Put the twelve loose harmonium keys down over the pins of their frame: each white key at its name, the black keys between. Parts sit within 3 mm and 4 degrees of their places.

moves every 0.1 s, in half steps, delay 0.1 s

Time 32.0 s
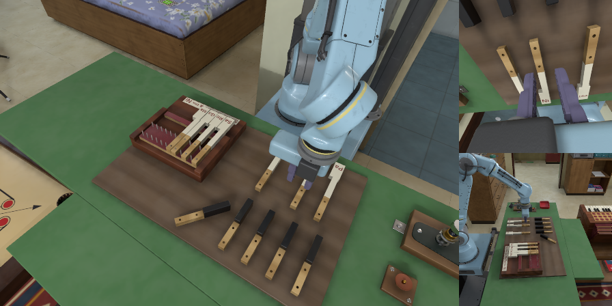C550 R540617330500600500415500552024e554519397

R551522476
R537516484
R521510490
R509506497
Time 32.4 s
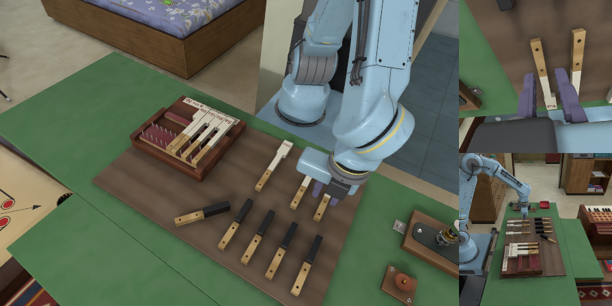C550 R551621325500600500415500552024e557521391

R503502499497498501500
hold
R500498500500500500500
hold
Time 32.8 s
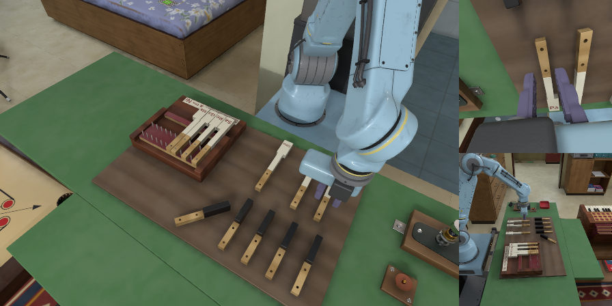C550 R552622325500600499414500552024e558521391

hold
R495516497
R492530494
R490532493
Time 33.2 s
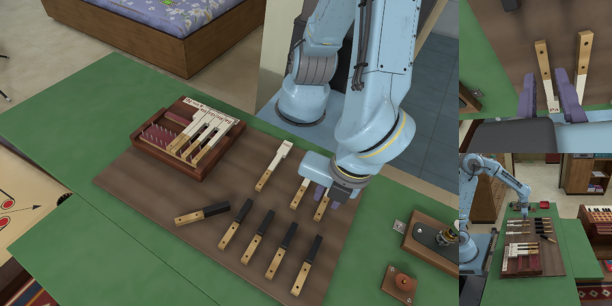C550 R551624324500600499414500552024e558522390

R492524497
R494514498
R497506501
hold
